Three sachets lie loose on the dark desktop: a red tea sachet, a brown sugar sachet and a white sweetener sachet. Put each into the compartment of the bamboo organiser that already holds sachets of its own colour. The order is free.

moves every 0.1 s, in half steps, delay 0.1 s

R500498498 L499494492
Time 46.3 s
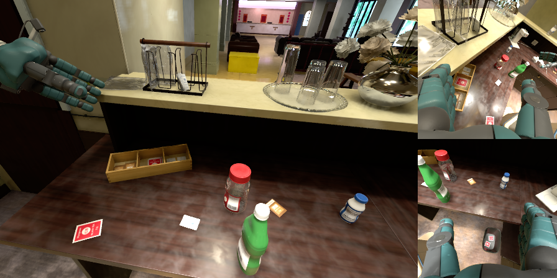C534 R593588255501565576600494504156t500404681i543593684m514593684r486593684l457593684e536550144 L415549373583554512537461416156t500597680i543407683m514407683r486407683l457407683e328473300

R500500498 L499492492
R499504496e501508506 Le505494503
R501510496e503514506 Le509484507
R501516496e503518506 Le516480509
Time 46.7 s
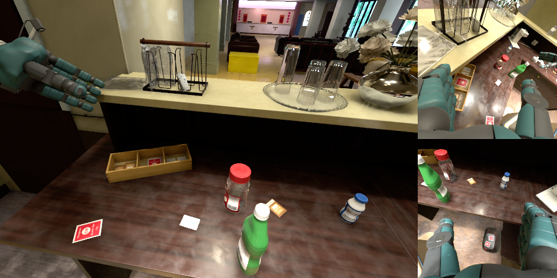C534 R593589255501566575600494504156t500404681i543593684m514593684r486593684l457593684e536551144 L415549373583554512537461416156t500597680i543407683m514407683r486407683l457407683e328472300

R500514498e501518508 Le518476511
R500510498e501516506 L497494492e518480509
R500504498 L497494492e509492505
R499500496 Le502500502
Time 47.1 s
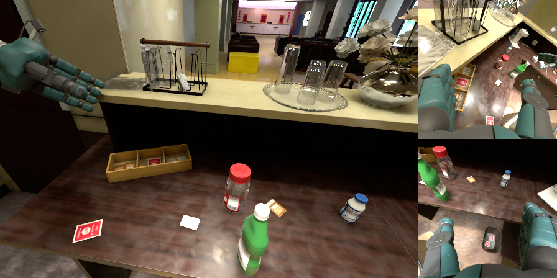C534 R593592255501566576600494504156t500404681i543593684m514593684r486593684l457593684e536555144 L415550373583554512537461416156t500597680i543407683m514407683r486407683l457407683e332467303

hold
hold
hold
L498494490500498498500t500496500i500504500m500504500r500504500l500504500
L498498488498496498500t500491500i500509500m500509500r500509500l500509500
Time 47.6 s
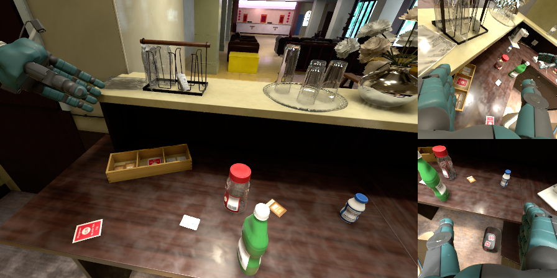C534 R593592255501566576600494504156t500404681i543593684m514593684r486593684l457593684e536555144 L415550373584554512537461416156t500597680i543407683m514407683r486407683l457407683e332466303

L496500487495496497500t500488500i500512500m500512500r500512500l500512500
L496500487495496497500t500489500i500511500m500511500r500511500l500511500
L496500489495496497500t500490500i500511500m500511500r500511500l500511500
L498498488495496497500t500490500i500511500m500511500r500511500l500511500
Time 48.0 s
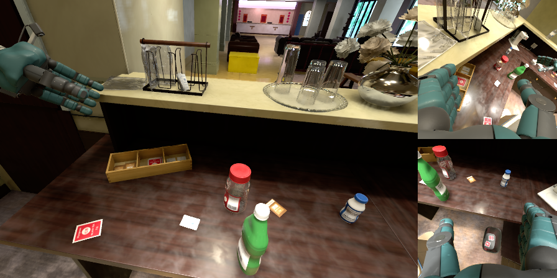C534 R593592255501566576600494504156t500404681i543593684m514593684r486593684l457593684e536555144 L415551372584552513539457418139t500585681i543420684m514420684r486420684l457420684e331468302

L500498488495496497500t500490500i500511500m500511500r500511500l500511500
L498500488495496497500t500491499i500511500m500511500r500511500l500511500
L498500488497496496500t500491499i500511500m500511500r500511500l500511500
L498500488495496497500t500491499i500511500m500511500r500511500l500511500
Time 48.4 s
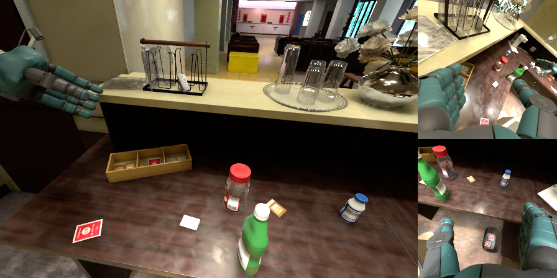C534 R593592255501566576600494504156t500404681i543593684m514593684r486593684l457593684e536555144 L415552371585550514540453421115t500574681i543433684m514433684r486433684l457433684e329471301

L498500488495496497500t500490500i500511500m500511500r500511500l500511500
L498502488495496495500t500489500i500511500m500511500r500511500l500511500
L498504486493494495500t500489500i500511500m500511500r500511500l500511500
L499506484491492493500t500489500i500512500m500512500r500512500l500512500
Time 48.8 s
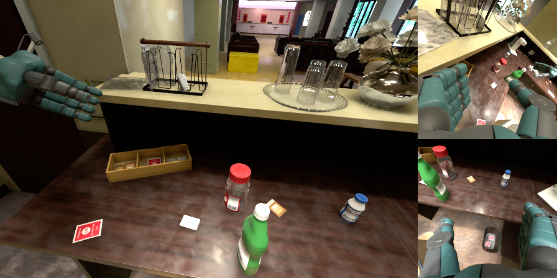C534 R593592255501566576600494504156t500404681i543593684m514593684r486593684l457593684e536555144 L415554370587548514541449425092t500564681i543446684m514446684r486446684l457446684e327475299

L499508484488492492500t500489500i500512500m500512500r500512500l500512500
L499510484488490492500t500489500i500512500m500512500r500512500l500512500
L497514484486486490500t500489500i500513500m500513500r500513500l500513500
L499518484482486489500t500488500i500506500m500506500r500506500l500506500
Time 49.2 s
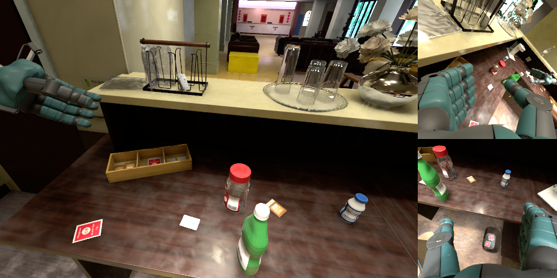C534 R593592255501566576600494504156t500404681i543593684m514593684r486593684l457593684e536555144 L415557368588544517543440432067t500553681i543460684m514460684r486460684l457460684e325481297

L499518484482486489500t500488500i500506500m500506500r500506500l500506500
L500516486484486489500t500488500i500504500m500504500r500504500l500504500
L500512488488488492500t500499499i500502499m500502499r500502499l500502499
L501504492491492495500t500497499i500504499m500504499r500504499l500504499
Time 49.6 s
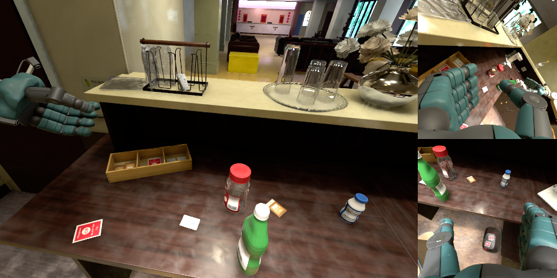C534 R593592255501566575600494504156t500404681i543593684m514593684r486593684l457593684e536555144 L415562366590539521544429445048t500541681i543467684m514467684r486467684l457467684e322490292

L499498494t500495500i500501500m500501500r500501500l500501500
L499496496t500495500
Lt500495500
Lt500499500i500501500m500501500r500501500l500501500
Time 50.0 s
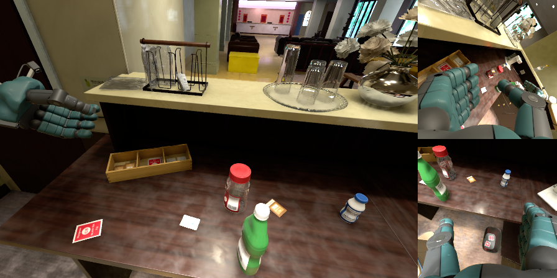C534 R593592255501566576600494504156t500404681i543593684m514593684r486593684l457593684e536555144 L415563366590539522544427449044t500538680i543468684m514468684r486468684l457468684e321492291

Lt500496499i500502499m500502499r500502499l500502499
Lt500499500i500501500m500501500r500501500l500501500
L499492492t500498500i500499500m500499500r500499500l500499500
L498490490i500499500m500499500r500499500l500499500
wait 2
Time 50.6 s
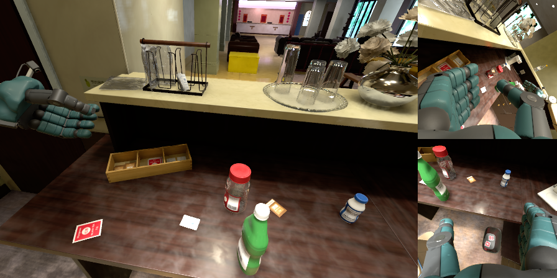C534 R593592255501566576600494504156t500404681i543593684m514593684r486593684l457593684e536555144 L415563365590539522544427448041t500535680i543469683m514469683r486469683l457469683e321491291

hold
hold
L499498496498496498500
L502504498493490495500
L504512501491484493500
